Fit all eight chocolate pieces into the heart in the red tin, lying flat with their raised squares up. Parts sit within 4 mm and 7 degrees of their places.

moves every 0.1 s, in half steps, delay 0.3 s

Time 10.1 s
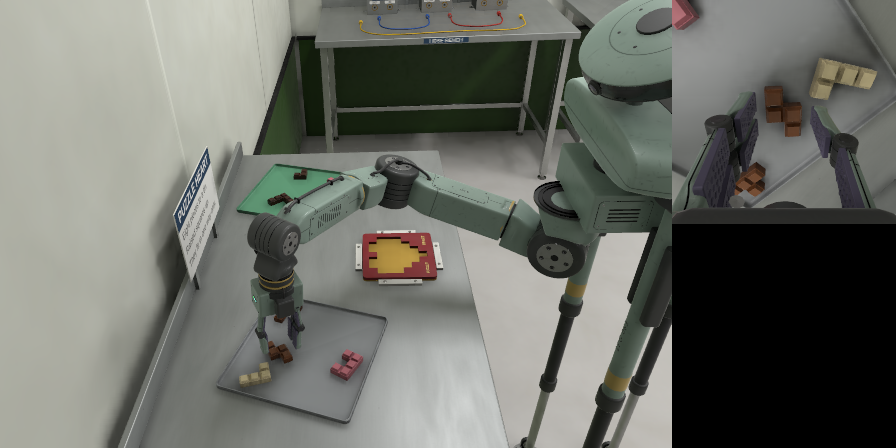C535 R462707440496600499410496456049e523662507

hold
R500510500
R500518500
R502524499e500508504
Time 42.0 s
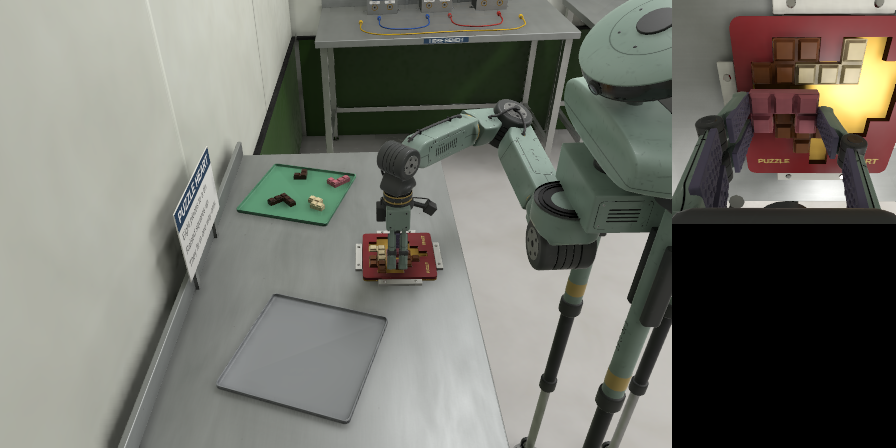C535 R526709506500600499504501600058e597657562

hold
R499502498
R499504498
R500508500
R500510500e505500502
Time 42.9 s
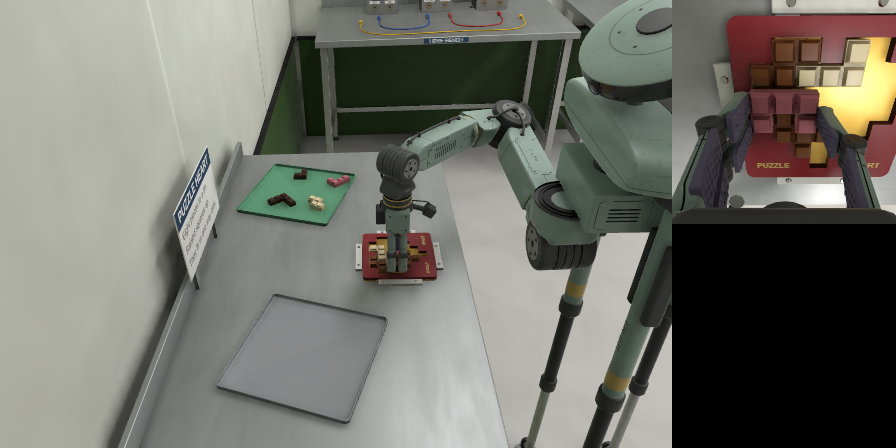C535 R526711506500600500504500600058e596657562

R500506500
R500504500
R500502500500498500500
hold
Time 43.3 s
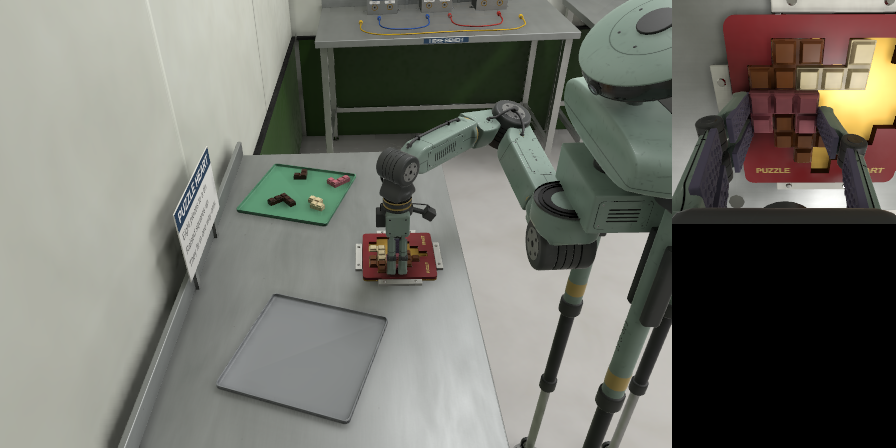C535 R526712506500600500504500600058e596657562

hold
hold
hold
R500500500500500500505
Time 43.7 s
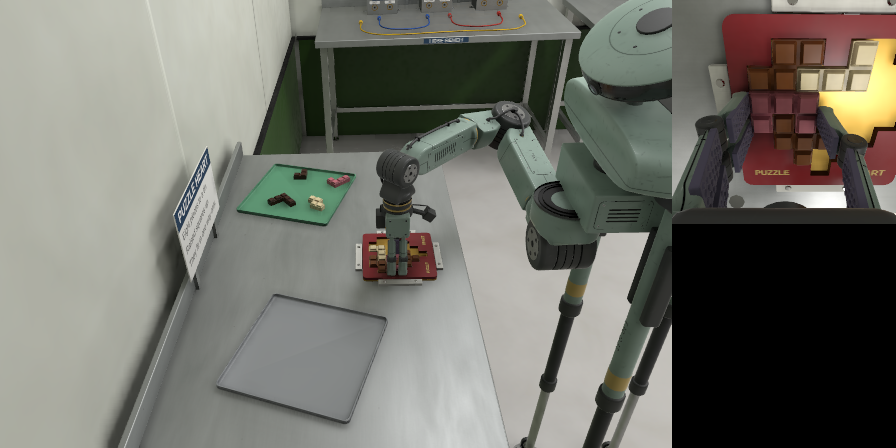C535 R526713506500600500503500600058e596658562

hold
hold
hold
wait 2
R500480500
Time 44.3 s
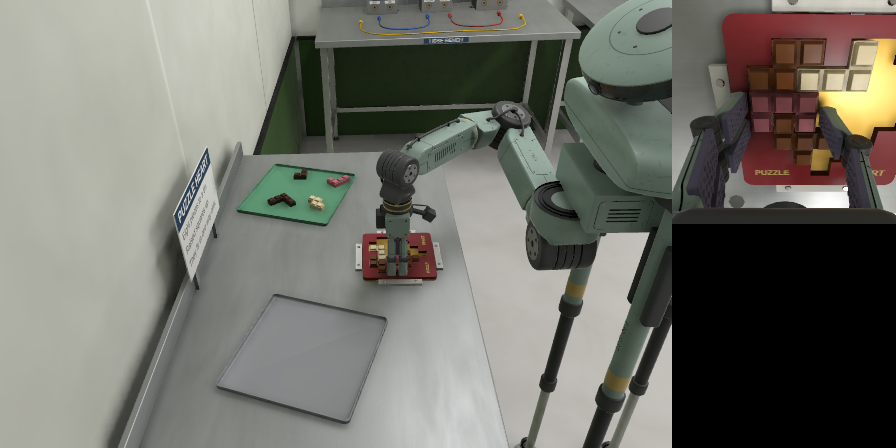C535 R526713506500600500503500600064e596658562

R500460500
R500442500
R500438500e503470492
R500458500
hold
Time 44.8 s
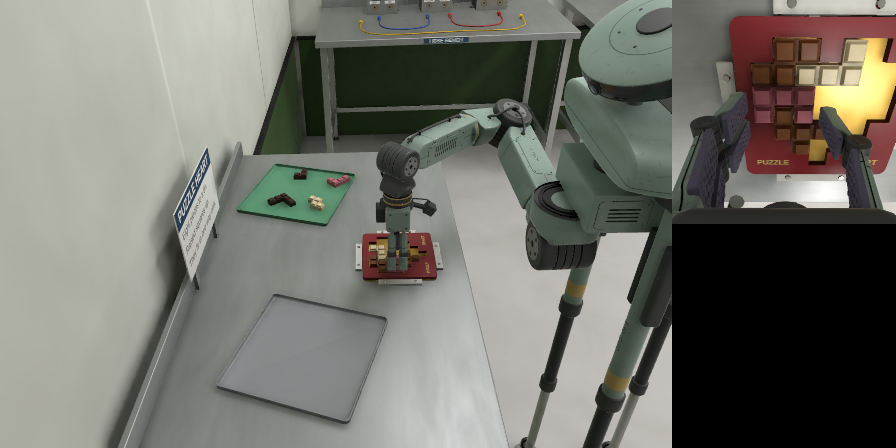C535 R526706506500600500503500600064e596655562

R500500500
hold
hold
B500497500
B500492500
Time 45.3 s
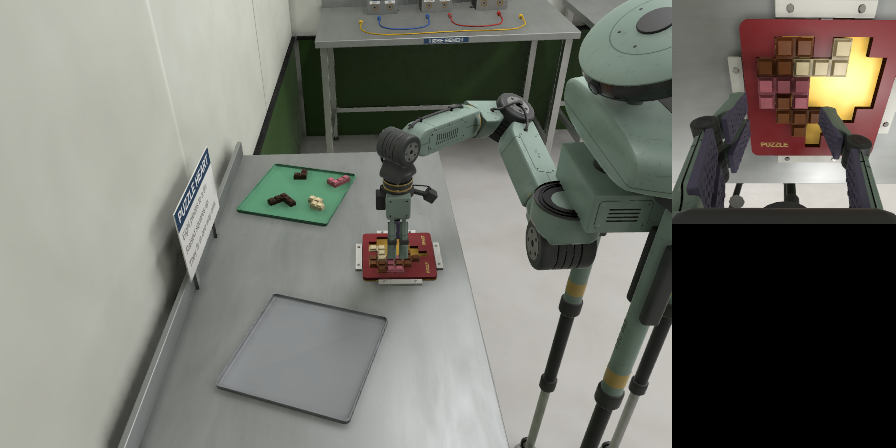C535 R526700506500600500503500600064e597652561

B499486500
B499481500
B499476500
B499471501
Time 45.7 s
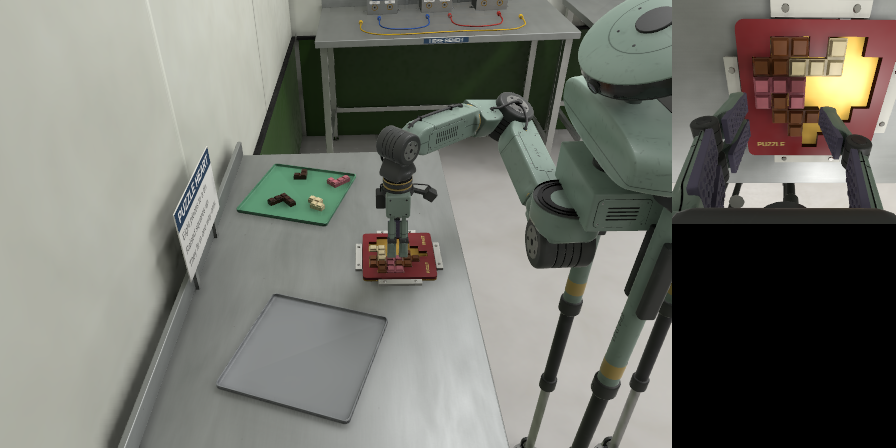C535 R526700509500600500503500600064e597652564

B499468501
R500500500 B499464500
B498461500
B498458501
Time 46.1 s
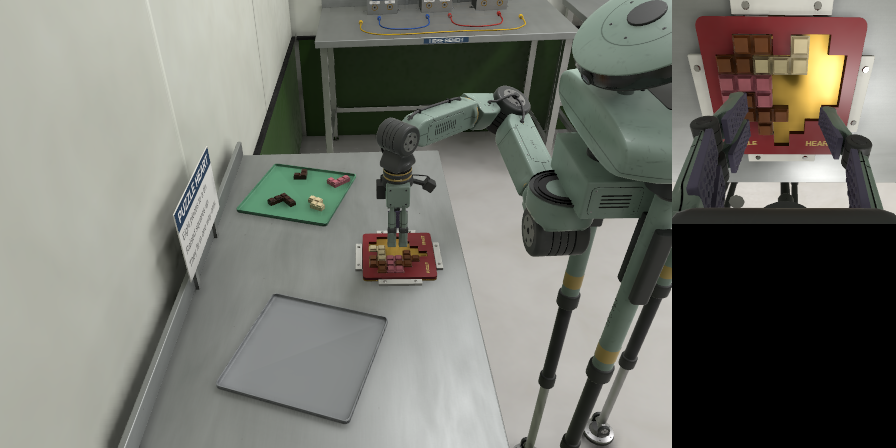C535 R527700520500600500503500600064e598652575

B498457501
B499457500
B499456500
B498457500
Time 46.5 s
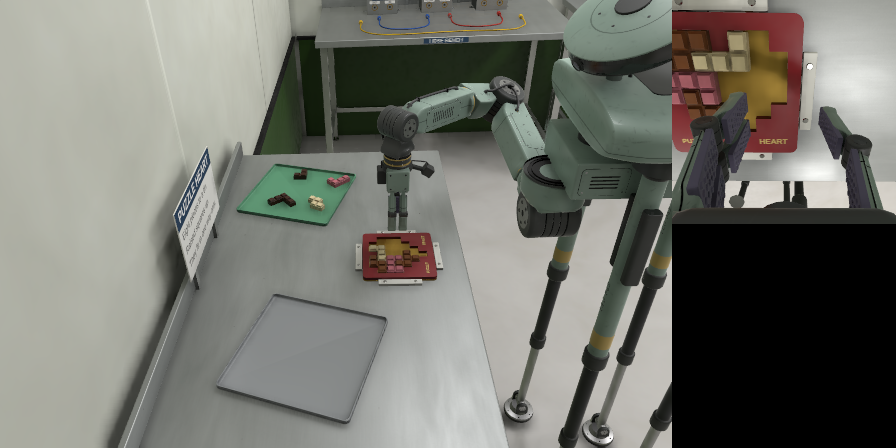C535 R529700537500600500503500600064e599652592

B498458501
B498461501
B499464501
B499467500
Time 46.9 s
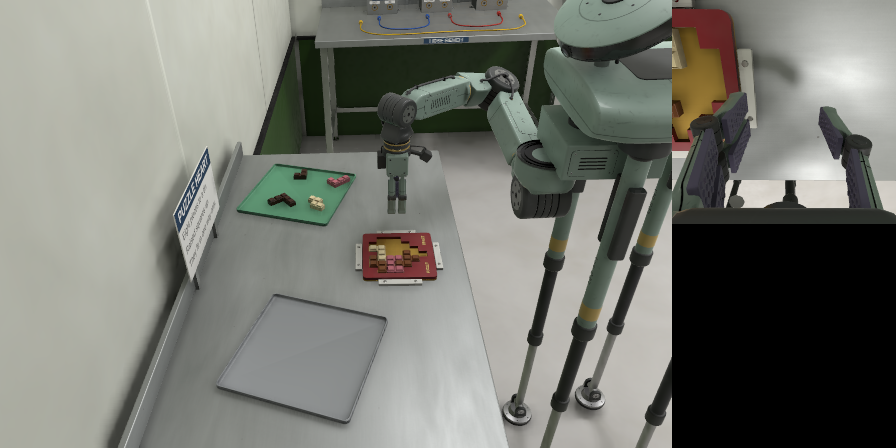C535 R530700555500600500503500600064e600652610

B499471500
B499476500
B499481500
B499487500
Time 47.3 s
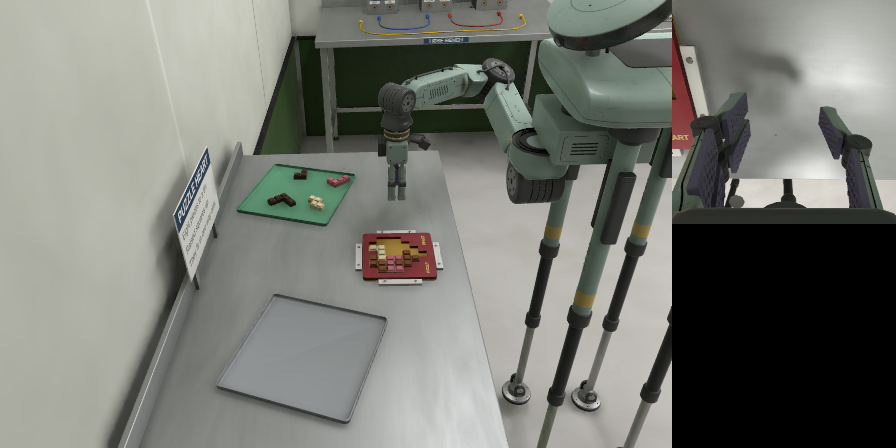C535 R531700569500600500503500600064e601652624

B500492500
hold
hold
hold
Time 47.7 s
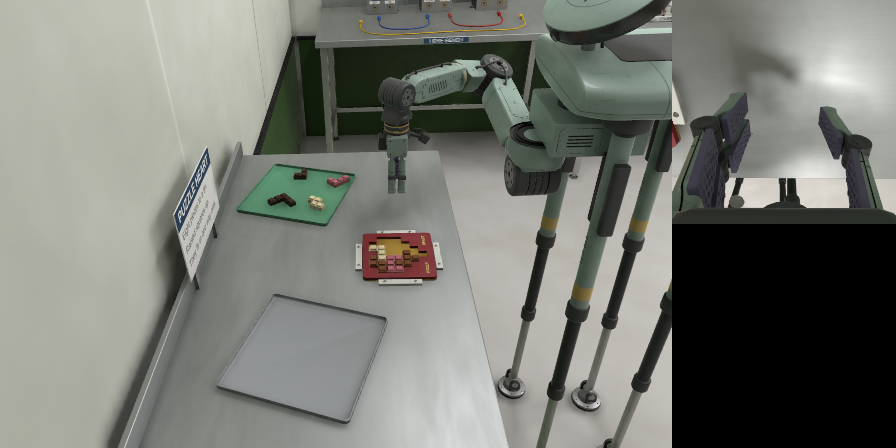C535 R532700575500600500503500600064e602652631

hold
hold
R490490502502494506506
R477482503505484513500
R461476505511470521500
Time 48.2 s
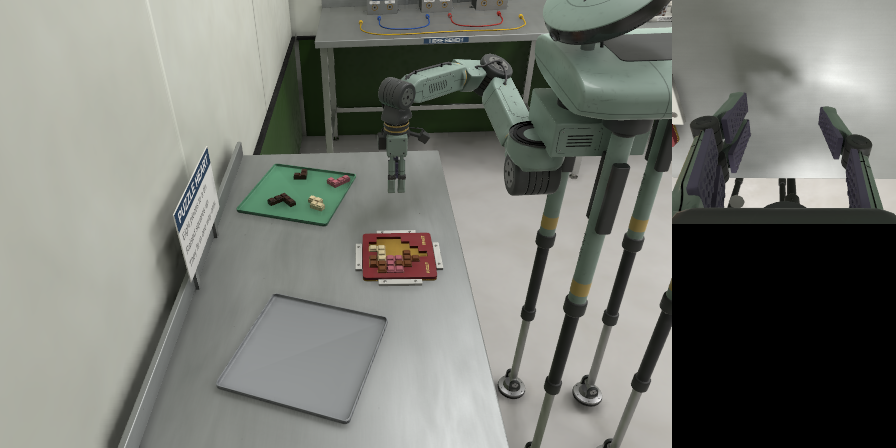C535 R531700575500600500503500600064e602652630

R444476506514460529500
R426474509520446533500e483510500
R413476510525438531500e474510500
R403482511530430525500e462510496
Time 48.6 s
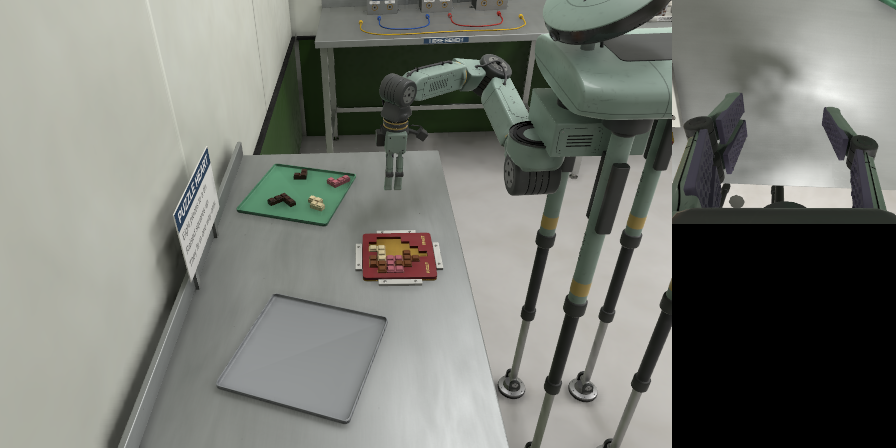C535 R525697576489599505488494599070e600653631

R392488512531424518500e449512493
R386496512533418506500e437512489
R382502513534416499500e426512483
R382508513535418496500e426508478
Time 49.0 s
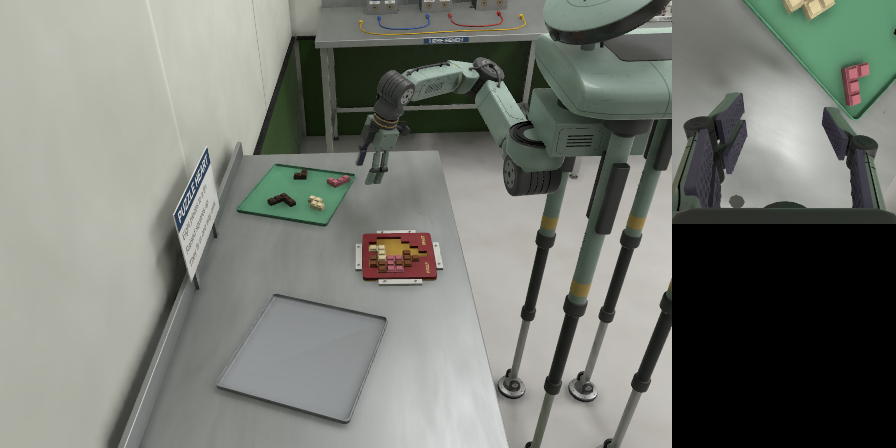C535 R507692578466593511448472580070e592655630

R384512513535418495500e427508474
R386514512532418489500e419508466
R391520512527422482500e414510458
R401526512519428473500e404510444
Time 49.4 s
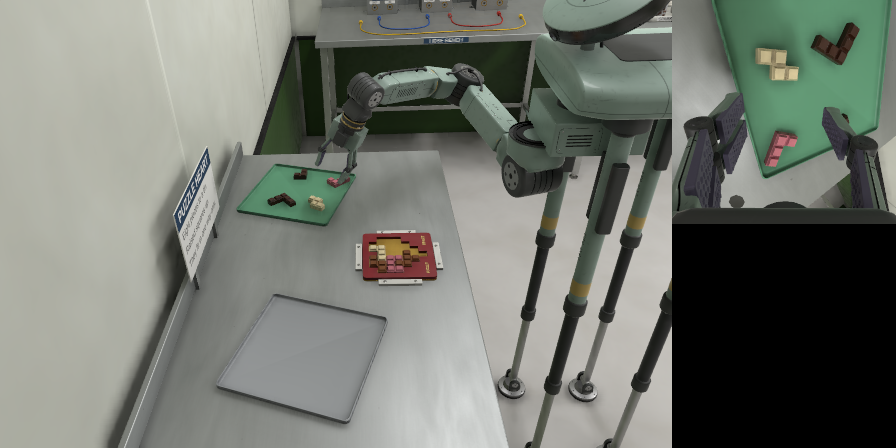C535 R482693581461591511413459529070e576657625

R411534510513432462500e394510426
R426536509505442459500
R439538505499452461500
R458536504498466468500
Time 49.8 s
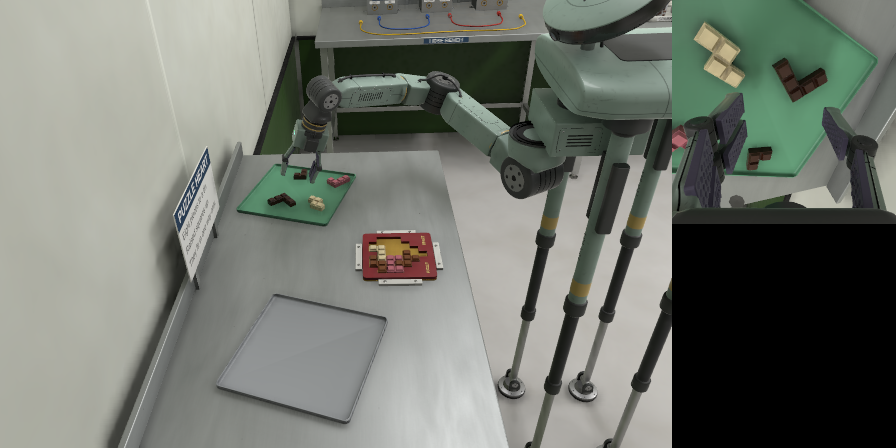C535 R461697584471596507407474473070e556659614

R475532502497478477500
R487520501499488487500
hold
R500500500500500500500
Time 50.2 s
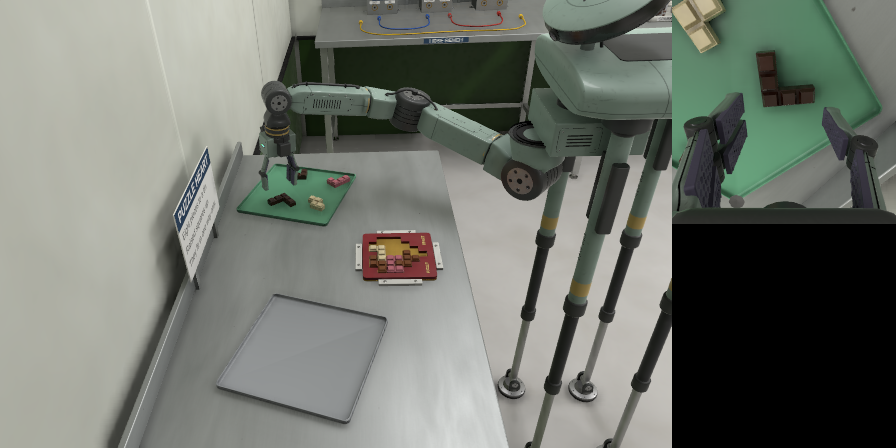C535 R449705585496600501417497444070e538663596

hold
hold
R499508498
R501516497
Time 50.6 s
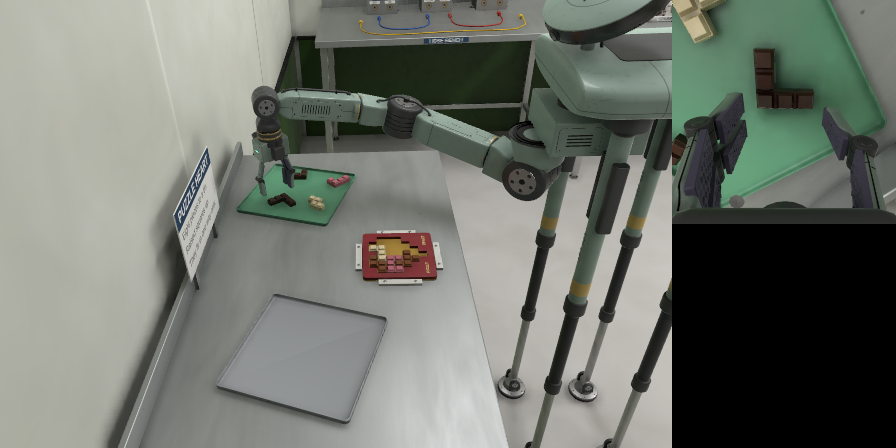C535 R449706585500600500419500441070e537663594

R502520495
R502518495500502500500
R501518497
R500522500
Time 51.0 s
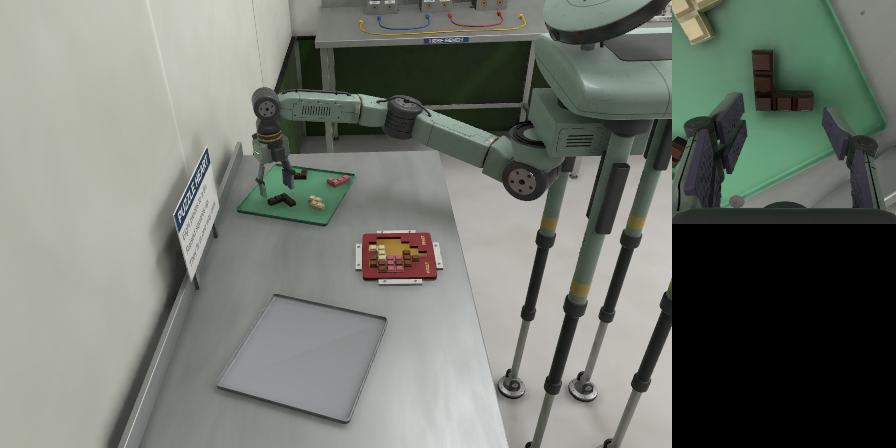C535 R449708584500600500419500441070e537665595

R500520500
R500512500
R500504500
hold
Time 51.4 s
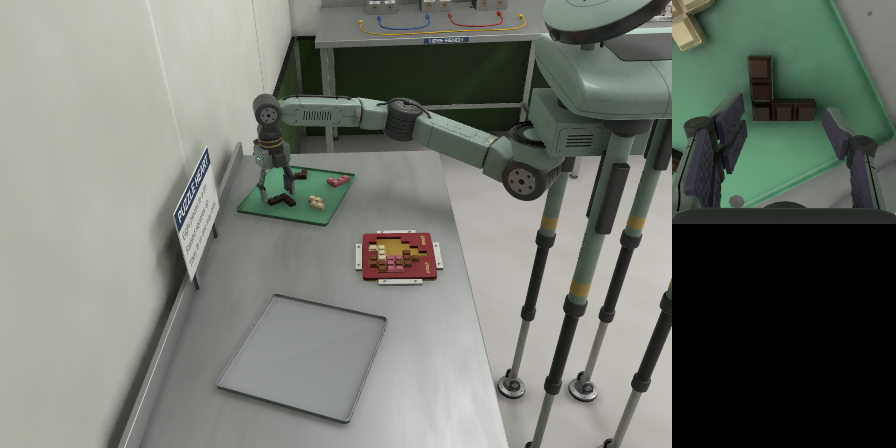C535 R449713584500600500418500442070e537667596

R500500500500500500487
hold
hold
hold
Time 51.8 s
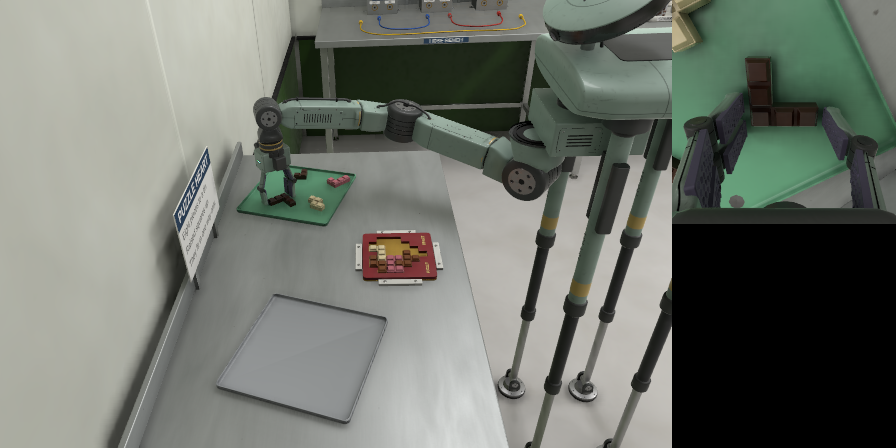C535 R449714584500600500418500442070e537667596

hold
hold
hold
hold
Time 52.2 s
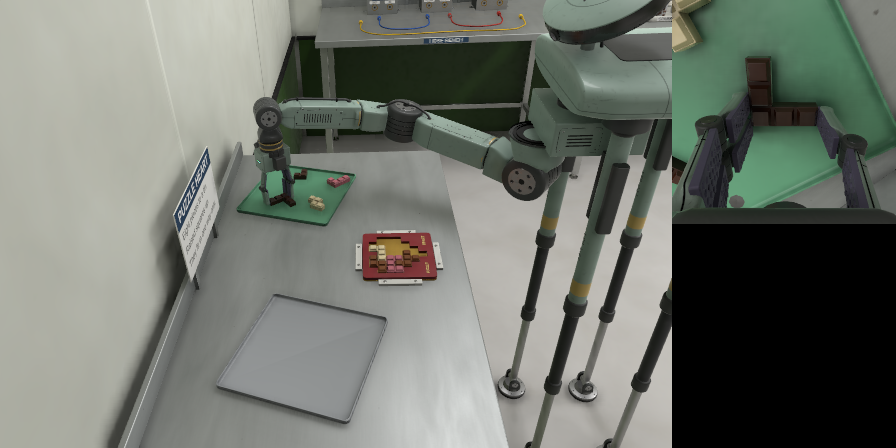C535 R449714584500600500418500442059e537667596

R499484498
R501468497501500502500e501480497
R508462493502502510500e519472520
R518466486504506520500e539476549
R531468475506510530500
R545466462505512539500
R561466449502516542500
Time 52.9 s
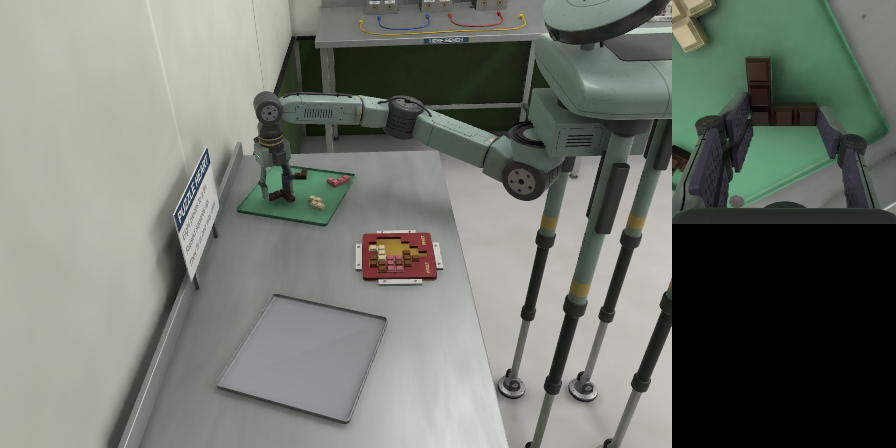C535 R450708583495600501418497443059e541663600

R576470437497520540500
R588480425491522530500e566488546
R599490419485524515500e549488530
R603496415482524503500e530490516
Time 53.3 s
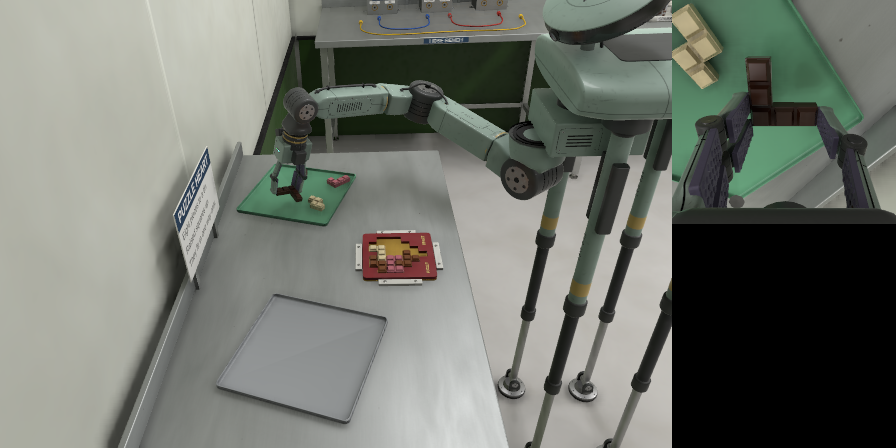C535 R460701574468594506416475451059e559660616

R606502411480524498500e518492508
R606506411480524493500e507492501
R605510412480524489500e493492494
R599514419484524476500e476490484
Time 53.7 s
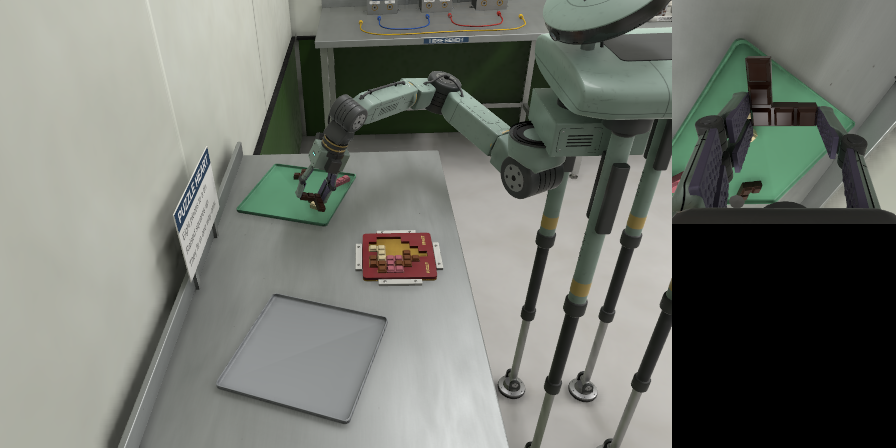C535 R481699557458591504413461469059e567658621

R595518425487522464500e463486472
R586520435492520458500e455488464
R576522443497518456500e452490461
R559522459501514461500e455494464
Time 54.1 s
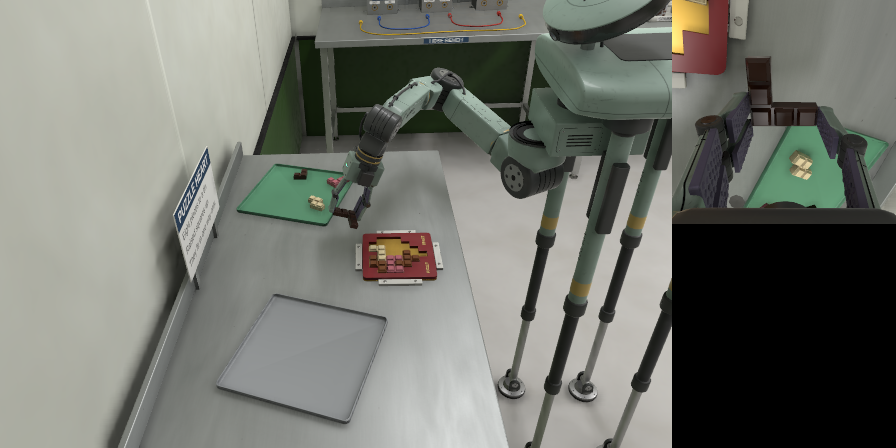C535 R502701539468595499406468490059e563655618

R539520473501508471500e467500472
R520516485500504483500
R509512494
hold
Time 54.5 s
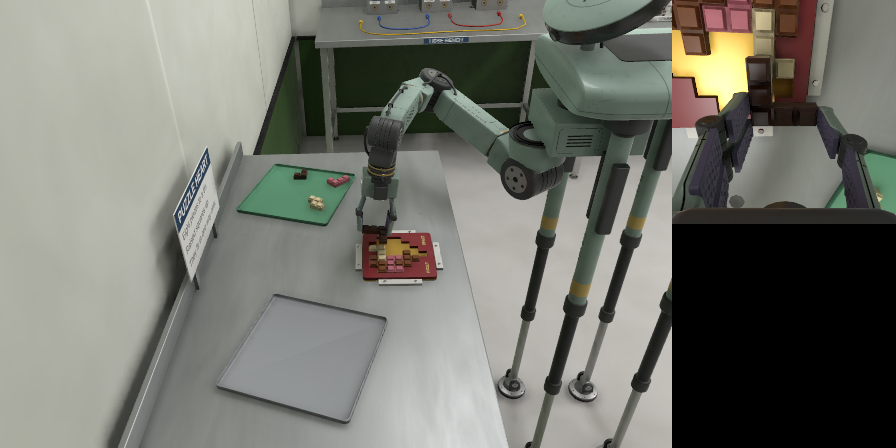C535 R517706529495600500400495501059e555653611

R500502500
hold
hold
hold
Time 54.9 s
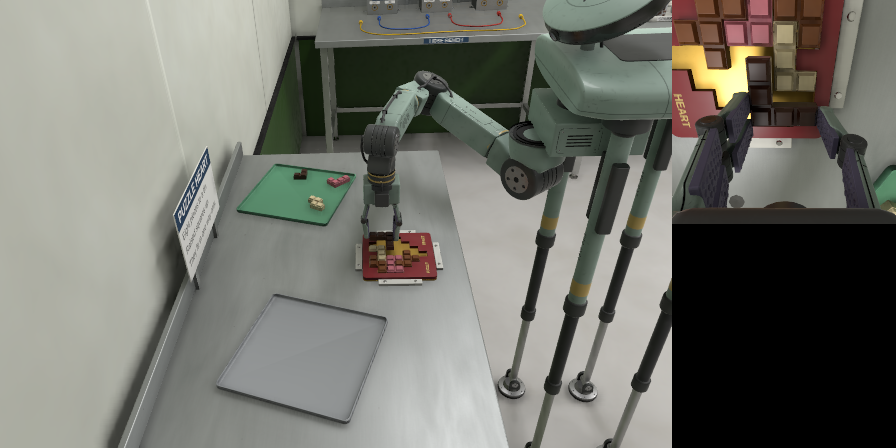C535 R519708528500600500400500502059e554654611

R499500498
R500504494
R501506491502502499500
R502508495
R499510498500500500500
R500512500
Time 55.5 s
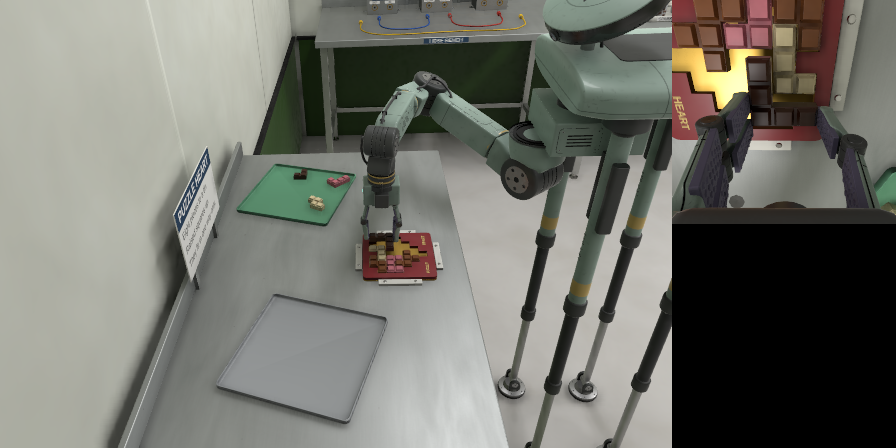C535 R519709527500600500400500503059e553654610

R500512500
R500512500
R500508500
R500506500
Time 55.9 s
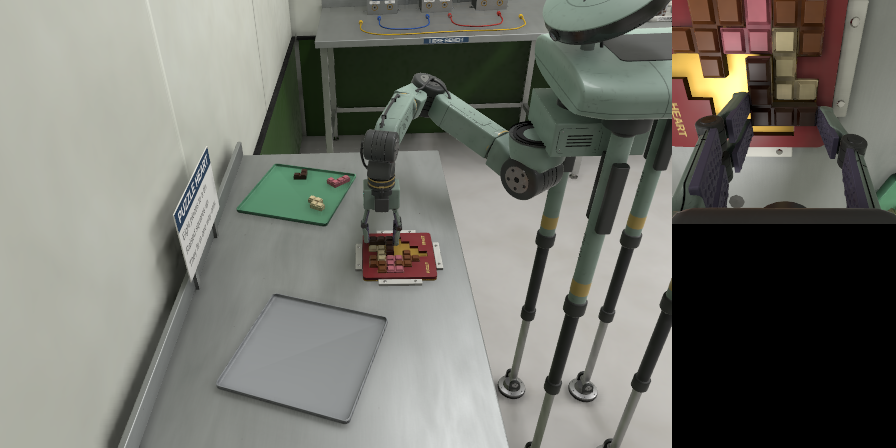C535 R519711527500600500400500503059e553656610

R498504501
R498504501
hold
hold
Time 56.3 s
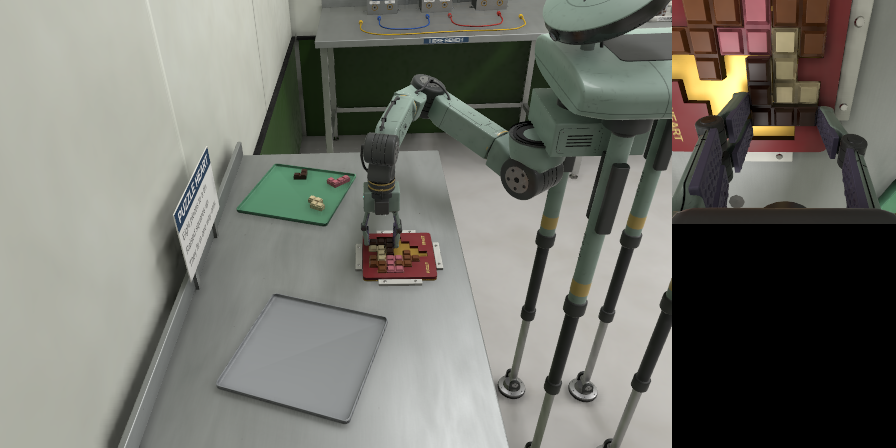C535 R518713527500600500400500503059e553656610

hold
R500500500500500500505
hold
hold
hold
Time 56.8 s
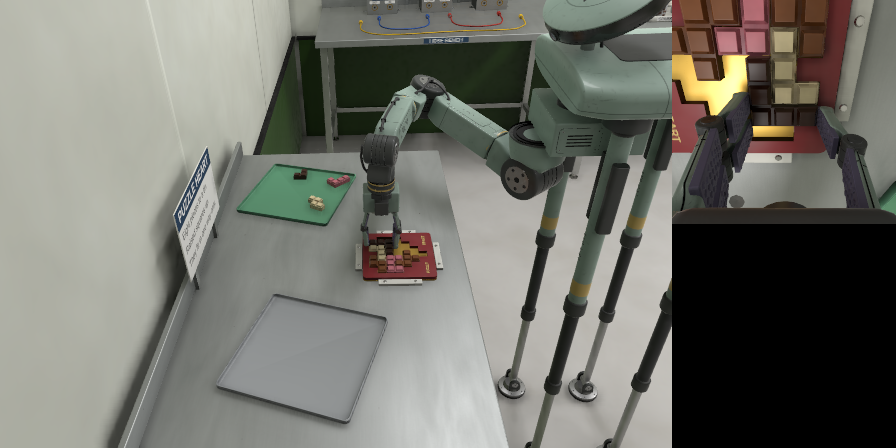C535 R518713527500600500400500503059e553657610

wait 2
R500490500
R498480501501500502500
R487468512498494512500
R473462524497486525466e537488526
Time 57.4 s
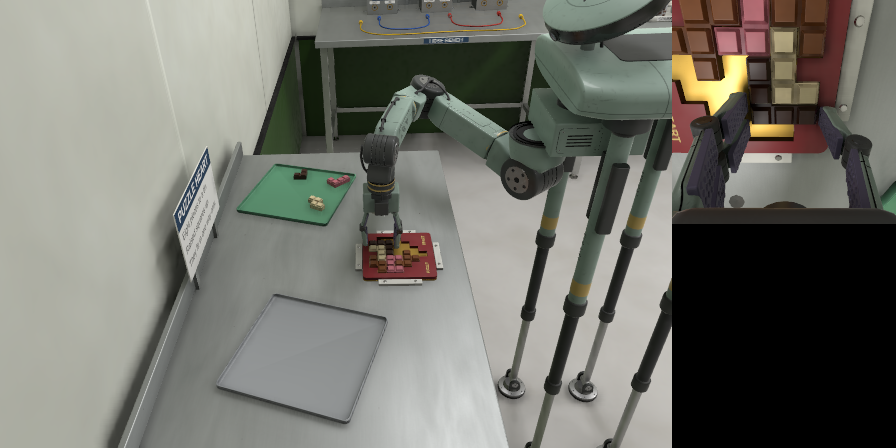C535 R518713527500600500400500503064e553656610

R452458547500476541500e556496542
R436456565504466548500e566508551
R424462583515456541500e563516548
R418470596523452530500e551516535
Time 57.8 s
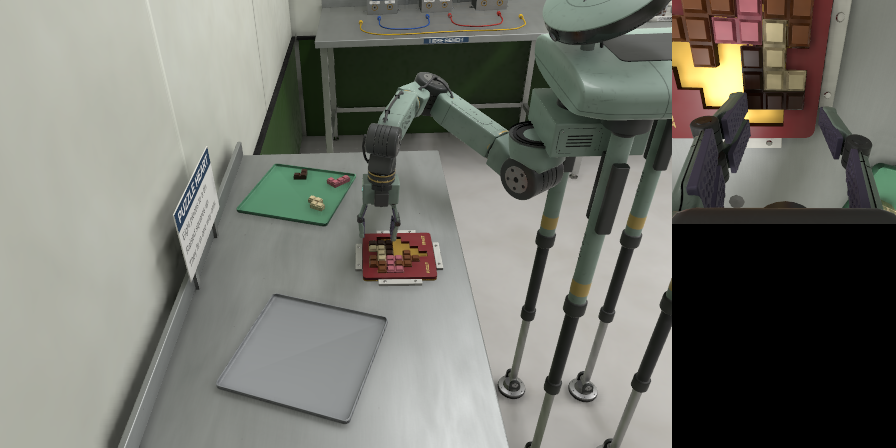C535 R514706530487599499401487496060e560655615

R412480607531448518500e538514525
R413490611533448506500e524512516
R418504607529448492500e504512505
R421514603526450479500e483510494
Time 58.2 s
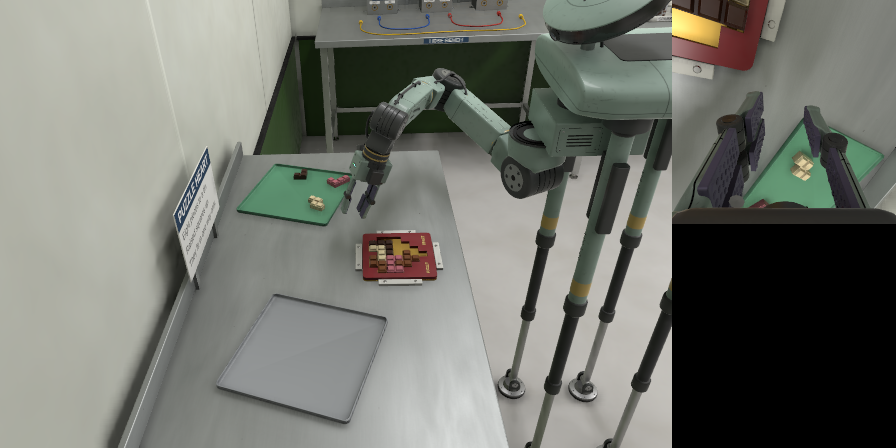C535 R498698548462592501414465463029e571658623

R431526591515454463500e454510478
R440534576506460450500e430510461
R459540553497470451500e428510456
R476536531496480463500
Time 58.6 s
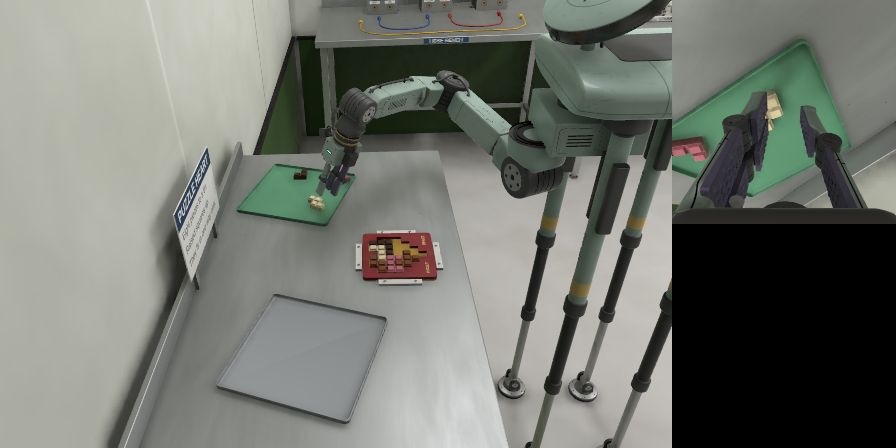C535 R481699571469595505433482428030e568660622

R491522515496490480500
R497510503
hold
hold
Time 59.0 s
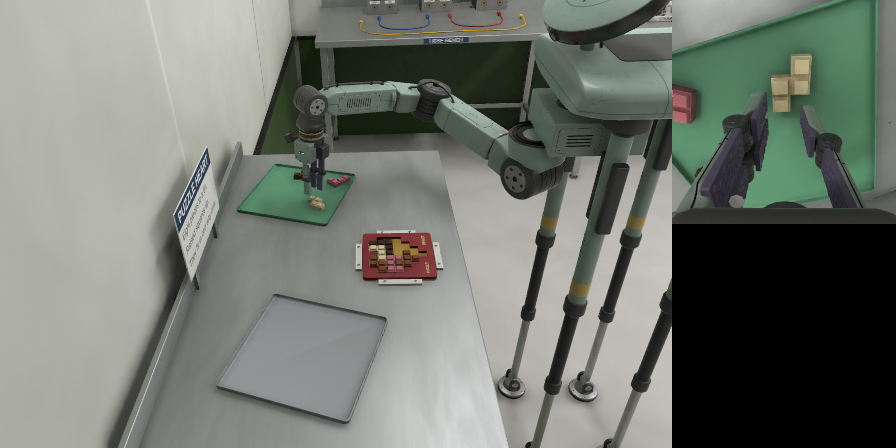C535 R474707581499600500446499416030e556663615

hold
R500510500
R500520500
R500526500
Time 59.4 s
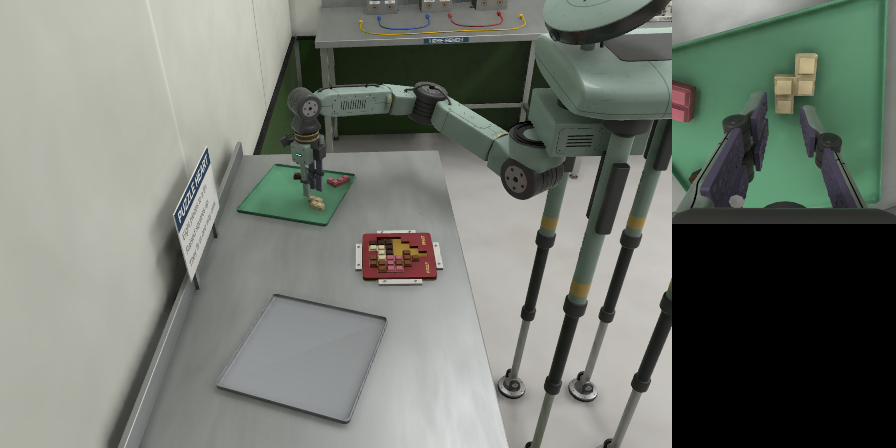C535 R474707581500600500446500416030e556663615

R499524498
R500518500
R500512500
hold
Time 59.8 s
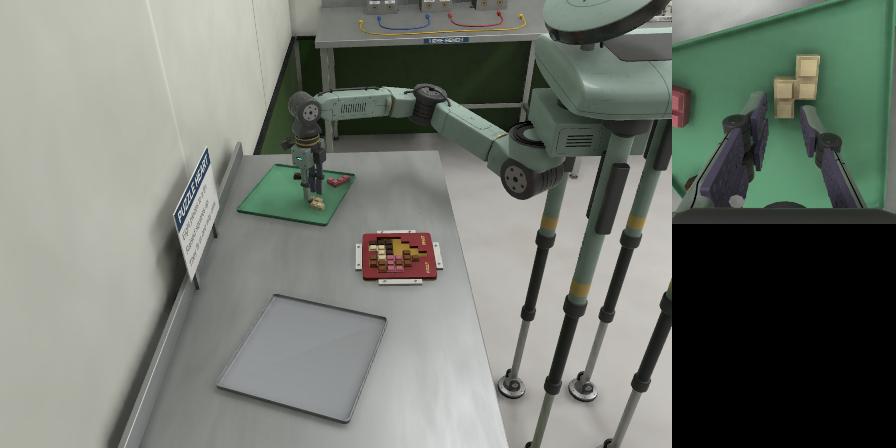C535 R474711581500600500446500416030e556666616

hold
R500500500500500500487
hold
hold
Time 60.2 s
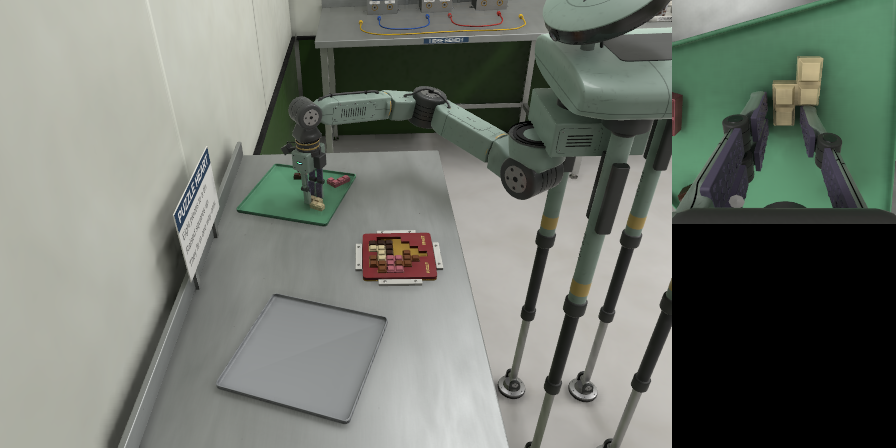C535 R474713581500600500446500416030e556667616

hold
hold
hold
R500484500500500500497
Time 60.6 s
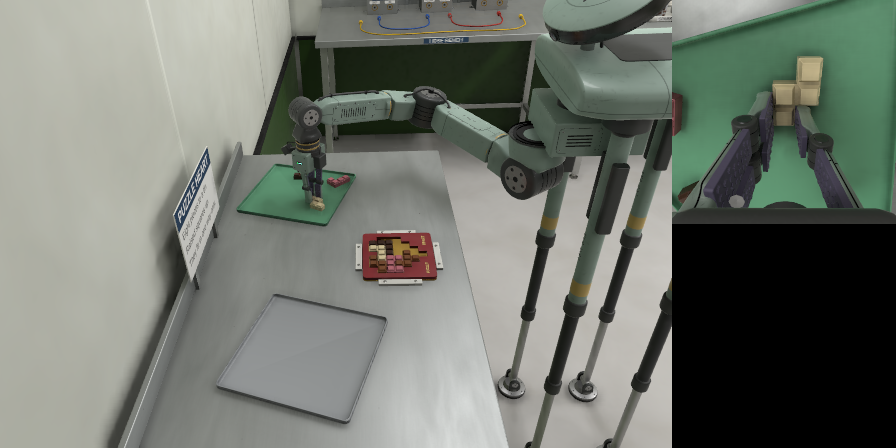C535 R474713581500600500446500416019e556667616

R501468497501500502500
R507462491505504511500e518474508
R518468482505512522500
R536470466504520535500
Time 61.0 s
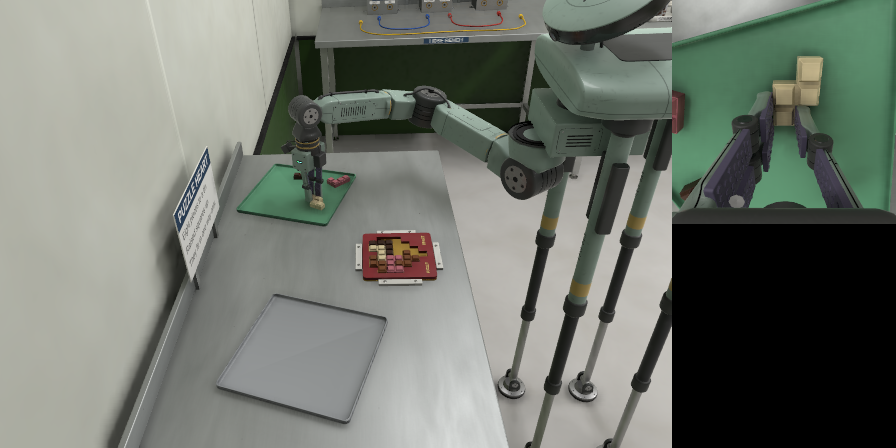C535 R474710581499600500446500416019e556665616

R552470448502528547500
R568476433497534545500
R580484422488540535500e558488526
R591492411480544521500e533488512
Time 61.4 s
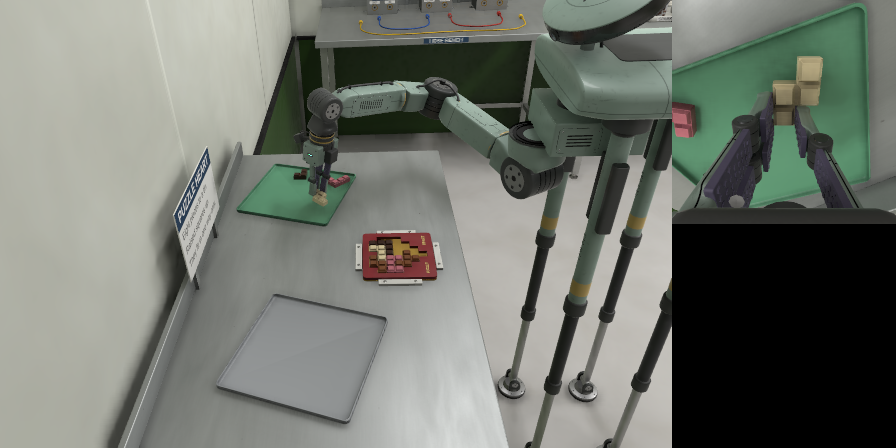C535 R480704574476597505436488424019e568662622

R593498406474546506500e507490501
R594504403469546498500e493488494
R598508402469546493500e483488490
R599512408473544481500e468482479
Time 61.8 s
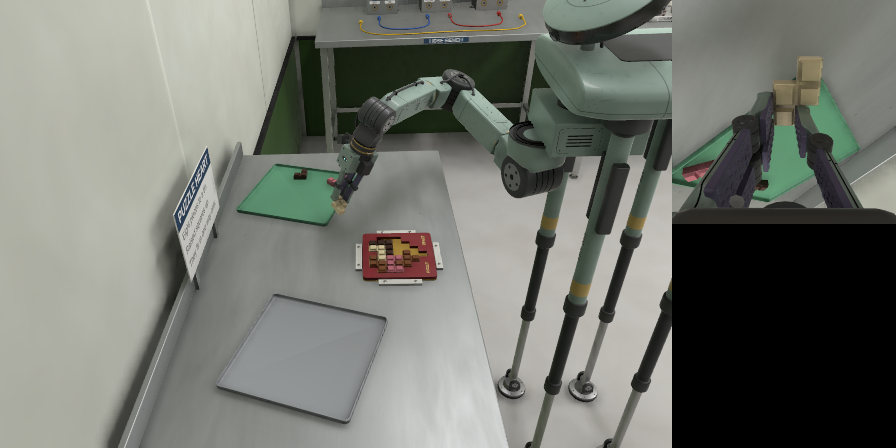C535 R499701556460592505420468449019e576659626

R596516413476542469500e455476469
R592516424485538459500e444470458
R584516436494532453500e440474453
R561518454500524459500e446482457
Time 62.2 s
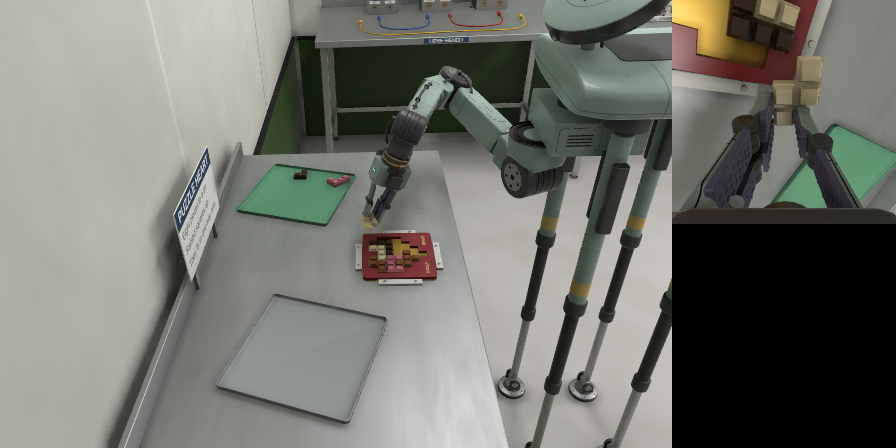C535 R519704537470595498406470484019e570655622

R542518470502516467500e461492468
R521514487501508482500
R507510495
R499504498499500498500
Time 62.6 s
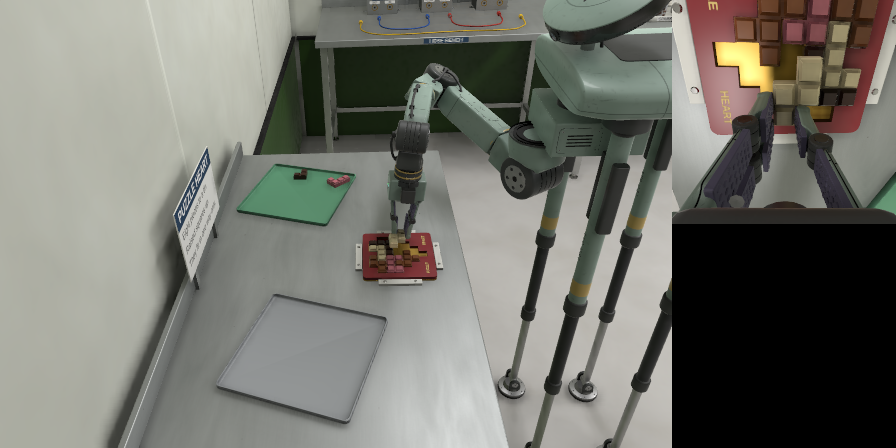C535 R533707527497600500400497502019e560651614

R499502498
hold
hold
hold
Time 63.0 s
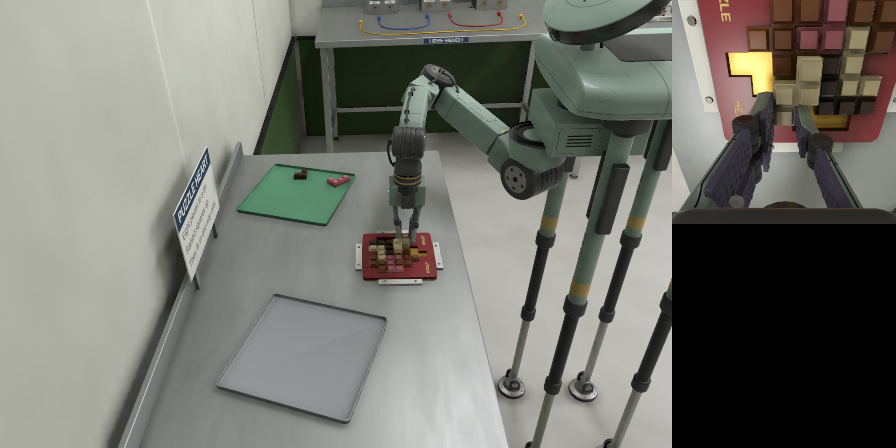C535 R533709526500600500400500504019e559651613

R500502500
R500504500
R500508500
R500510500
R500512500
R500512500
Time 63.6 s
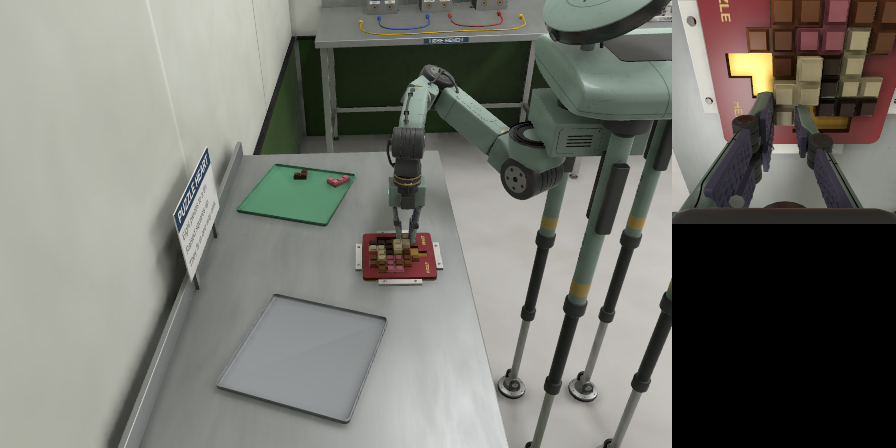C535 R533709526500600500400500504019e559652613

R500508500
R500504500
R500504500
R500504500
